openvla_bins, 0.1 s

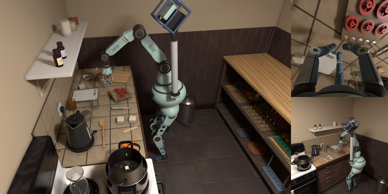R -337 -137 1939, 1 82 58, 17 57 -80, 18, tips 0 -17 147, 15 9 147, -15 9 146. Base. Camera 2034, -2 -82 -57

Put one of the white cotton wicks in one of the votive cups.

128 131 127 128 128 128 34 128 128 128 128 128 128 128 128 128 128 128 128
